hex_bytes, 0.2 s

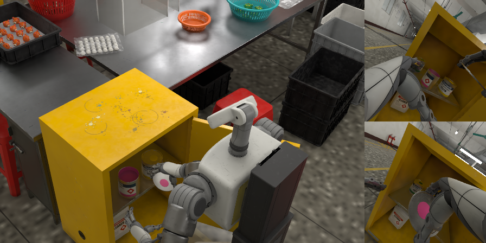R -14 1539 1314, -29 95 12, -81 -31 49, 102, tips 8 -18 128, 25 100 135, 6 100 135, -11 101 131. L -74 1631 1188, 30 30 90, 92 17 -36, 104, tips 7 25 126, 24 -127 125, 6 -127 126, -11 -127 122. Camera 1797, 3 66 75, 100 -5 0

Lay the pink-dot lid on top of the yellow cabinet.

80A83A7548008008002977F37FB7FC80080080080080080080080080089A7E47CF800800800000800800800800800800800800800800800800
